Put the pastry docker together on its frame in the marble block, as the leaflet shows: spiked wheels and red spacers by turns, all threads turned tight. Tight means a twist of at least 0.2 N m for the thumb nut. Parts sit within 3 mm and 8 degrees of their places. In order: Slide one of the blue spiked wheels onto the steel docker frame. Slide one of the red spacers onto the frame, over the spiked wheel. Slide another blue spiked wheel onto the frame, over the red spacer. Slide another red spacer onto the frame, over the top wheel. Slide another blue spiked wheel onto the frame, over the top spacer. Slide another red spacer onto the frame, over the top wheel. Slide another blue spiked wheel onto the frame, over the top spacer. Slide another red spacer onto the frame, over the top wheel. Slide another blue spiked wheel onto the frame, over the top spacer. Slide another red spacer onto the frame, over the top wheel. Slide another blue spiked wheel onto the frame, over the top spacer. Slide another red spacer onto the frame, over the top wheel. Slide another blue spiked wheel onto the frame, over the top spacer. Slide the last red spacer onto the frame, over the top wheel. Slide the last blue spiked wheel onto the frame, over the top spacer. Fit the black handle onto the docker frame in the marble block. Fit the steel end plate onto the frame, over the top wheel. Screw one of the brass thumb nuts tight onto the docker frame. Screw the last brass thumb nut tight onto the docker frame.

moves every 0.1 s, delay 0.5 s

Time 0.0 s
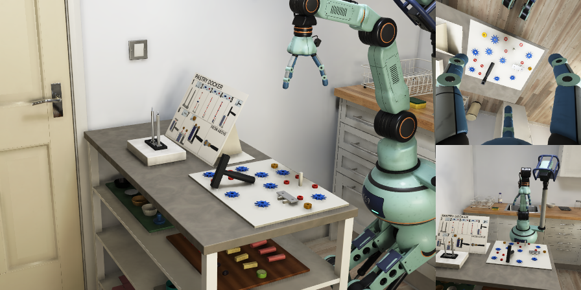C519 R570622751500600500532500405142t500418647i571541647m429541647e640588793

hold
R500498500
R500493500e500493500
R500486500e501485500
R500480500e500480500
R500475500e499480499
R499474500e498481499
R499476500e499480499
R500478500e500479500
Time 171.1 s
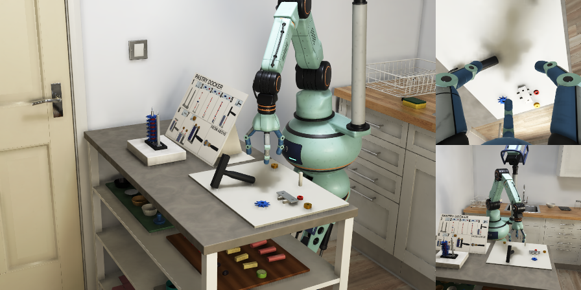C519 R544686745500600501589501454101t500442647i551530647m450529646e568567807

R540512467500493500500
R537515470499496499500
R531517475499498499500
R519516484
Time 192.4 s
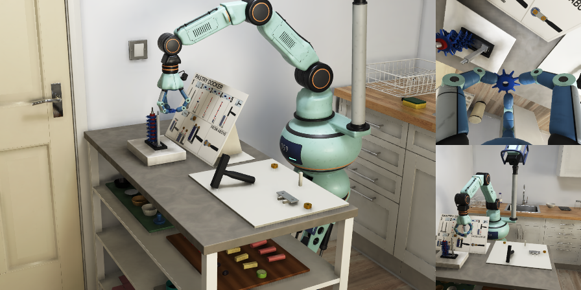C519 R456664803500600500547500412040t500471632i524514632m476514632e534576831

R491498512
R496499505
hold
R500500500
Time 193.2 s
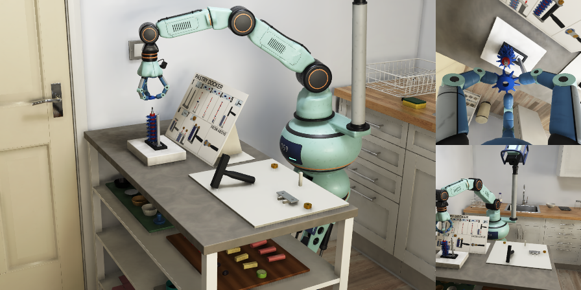C519 R437659826500600500548500412040t500471632i524514632m476514632e522587841

R501508503
R503516505
R504523506
R504525505
R502521503
R501516501
R500512500
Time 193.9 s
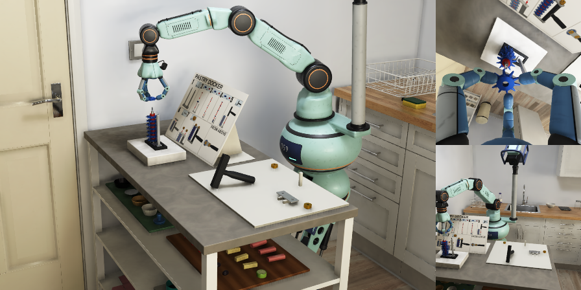C519 R438661827500600500548500412040t500471632i524514632m476514632e522587841

R500510500
R500506500
hold
hold
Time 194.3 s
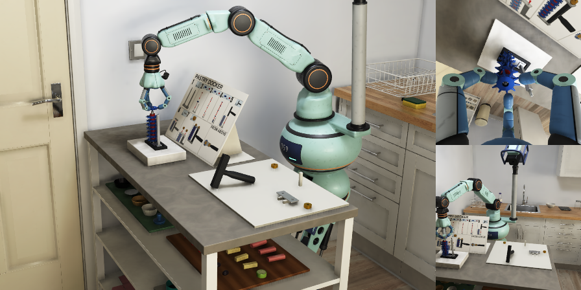C519 R439671829500600500548500412040t500471632i524514632m476514632e522587842

Ri491495496m509495496
Rt500501503i497498502m503498502
Rt500488512i509505510m491505510
Rt500478514i522512514m479512514
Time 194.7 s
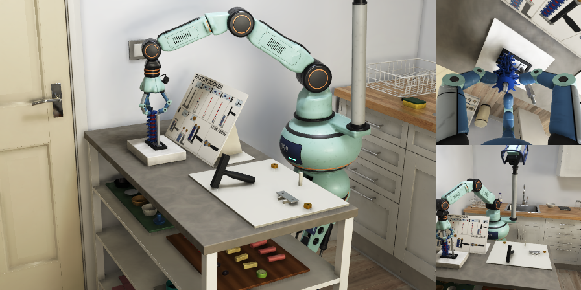C519 R439674829500600500548500412040t500471632i524514632m476514632e521588841

Rt500475510i523514511m477513511
Rt500484504
Ri506504501
Rm498501500
Rt500500499
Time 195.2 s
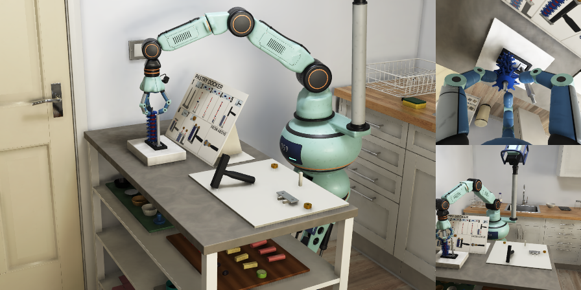C519 R439674829500600500548500412048t500466640i527515638m473515638e521588841

hold
hold
hold
R500498500
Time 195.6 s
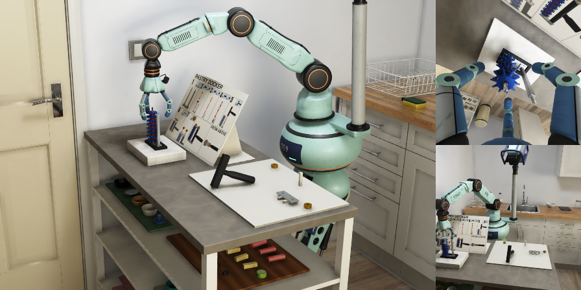C519 R439674829500600500548500412092t500446647i546527646m453527646e521588841

R501490499
R503482497
R507478493
R511477488500501500500
R517481482500501501500
R522487476499501502500
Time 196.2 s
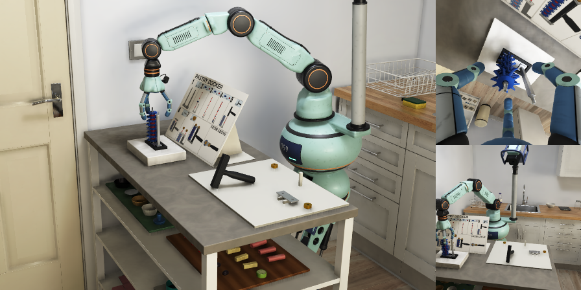C519 R439673829500600500548500412092t500446646i547527646m453527646e521588842

R527494471498501503500
R531500467498501503500
R535504464498502504500
R536505463497502505500
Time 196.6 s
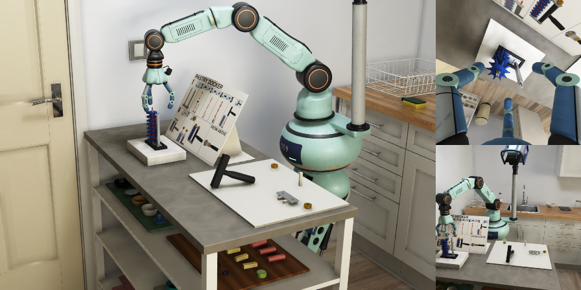C519 R443664825500600500547500412092t500446646i547527646m453527646e525583841

R536505462497502505500
R536506462497502505500
R537506462497502505500
R538506461497503505500
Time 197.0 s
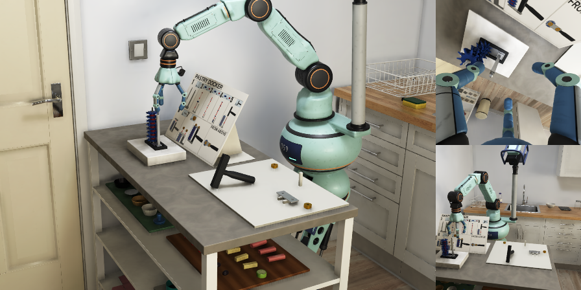C519 R455662812495600498545500411092t500446646i547527646m453527646e536573837

R537506462498503505500
R537506461498502505500
R537506461497502505500
R536506462497502505500
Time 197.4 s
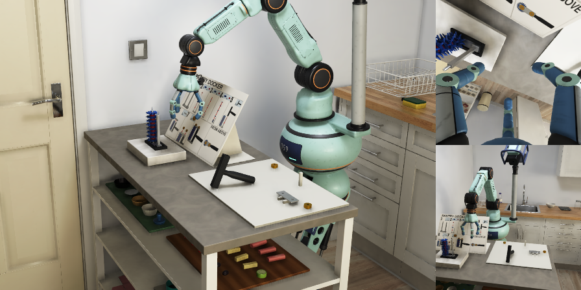C519 R471665795486599494542500409092t500446646i547527646m453527646e548565833

R536506462497502505500
R537506462498502504500
R536507462498502504500
R534509464498502504500
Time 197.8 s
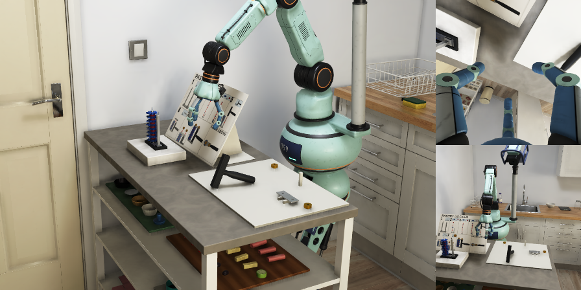C519 R488668778477597491538501408092t500446646i547527646m453527646e558560829

R530512468498501503500
R526516473498500502500
R521521478499500501500
R516526484
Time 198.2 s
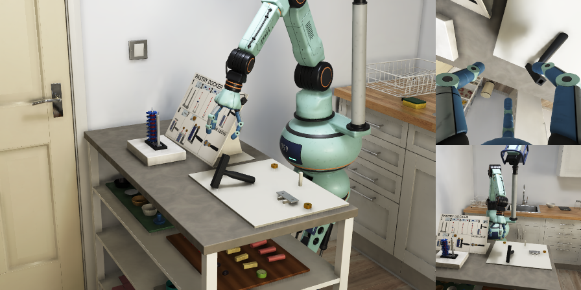C519 R504670761470595489535501406092t500446646i547527646m453527646e565559824

R509530490
R505532495
R502526498
R501518499
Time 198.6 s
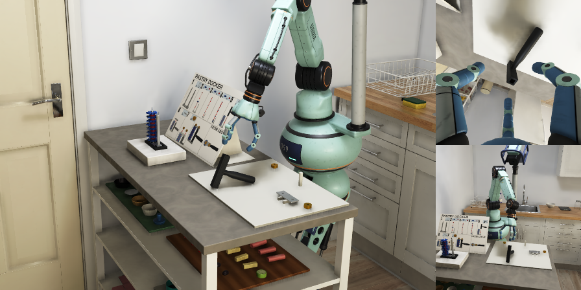C519 R517676748465593487534500406092t500446646i547527646m453527646e569561816

R500510501
R500504501
hold
R500501500
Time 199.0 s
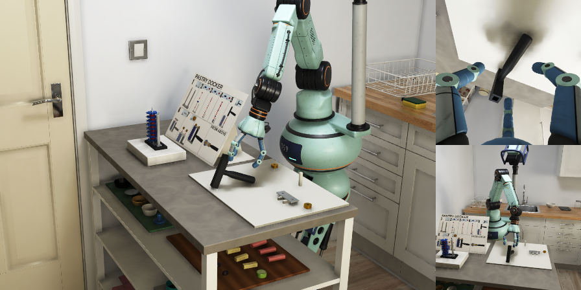C519 R521690744465593488534500406092t500446646i547527646m453527646e567567807

hold
hold
hold
R498506500
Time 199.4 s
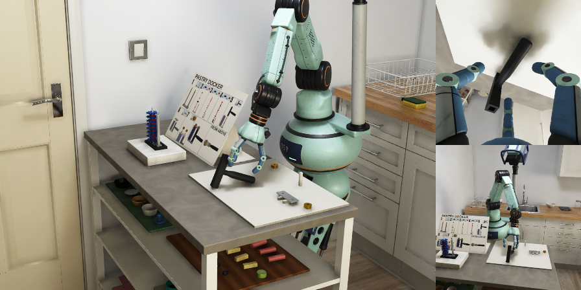C519 R521693744465593487534500406092t500446646i547527646m453527646e566570804

R496512499501501500500
R494516498
R494516498
R495514499
R496511499
R497506500
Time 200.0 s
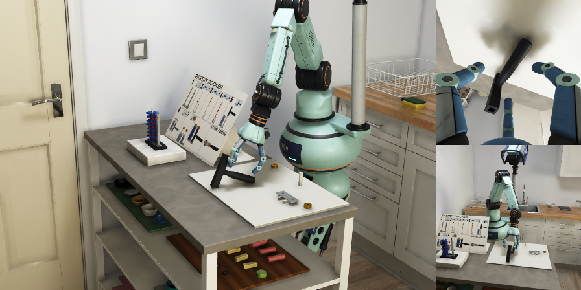C519 R520694744465593487534500406092t500446646i547527646m453527646e565570803

hold
hold
hold
Rt500517500i489493500m510494500
